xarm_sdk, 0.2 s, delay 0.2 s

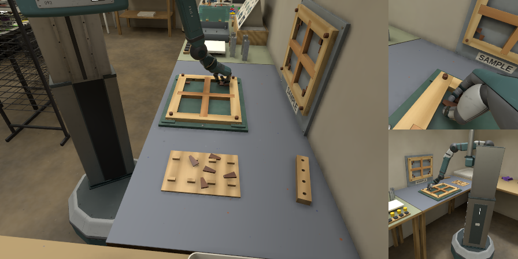R 75 619 827, -33 20 -92, 53 85 0, 4, tips 15 32 124, 16 59 125, 7 44 72. Base. Camera 988 24 1366, -71 34 -62, 43 90 1
arm.set_servo_cartesian([74.9, 618.5, 826.8, -179.8, -23.1, 148.0])
arm.set_gripper_position(39)
arm.move_thumb(15.2, 32.0, 124.1)
arm.move_index(15.7, 59.0, 125.5)
arm.move_middle(6.6, 43.8, 72.5)
base.move(0.0, 0.0, 0.0)

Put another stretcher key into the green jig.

arm.set_servo_cartesian([71.4, 621.8, 825.6, -180.0, -22.8, 148.5])
arm.set_gripper_position(21)
arm.move_thumb(15.4, 33.2, 123.5)
arm.move_index(15.6, 57.5, 124.8)
arm.move_middle(6.6, 43.7, 72.9)
